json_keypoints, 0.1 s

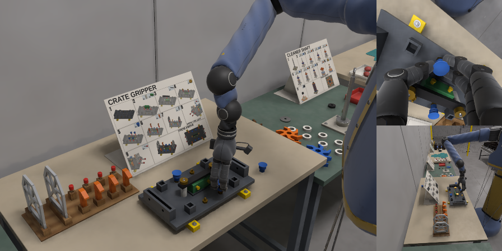R 503 -231 77, 2 7 -100, 0 100 7, 13, tips 0 -18 175, 15 16 177, -15 17 178. Base. Camera 273 826 919, 27 -82 -50, -95 -32 1
{"arm": {"points": [501.2, -239.3, 196.3, 503.4, -246.7, 75.5, 503.3, -214.3, 77.9], "thumb": [0.0, -18.4, 175.5], "index": [15.2, 16.4, 177.3], "middle": [-15.2, 17.0, 177.5]}, "base": [0.0, 0.0, 0.000]}

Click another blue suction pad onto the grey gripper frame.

{"arm": {"points": [500.8, -239.4, 188.8, 503.2, -240.4, 68.4, 503.1, -220.5, 69.9], "thumb": [0.0, -3.4, 169.5], "index": [15.2, 5.4, 173.3], "middle": [-15.2, 4.6, 172.7]}}
